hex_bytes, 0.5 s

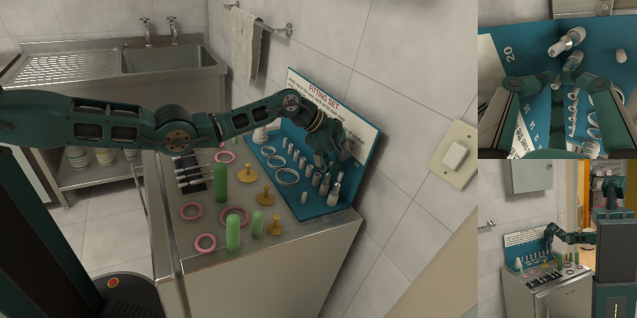R 269 463 582, 39 91 11, -90 35 27, 8, tips 0 -12 152, 11 6 152, -11 6 153. Base. Camera 588, 1 61 79, 100 -2 0

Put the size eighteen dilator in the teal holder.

805803802800800800EBF80079D82188881782A78082182B800800800
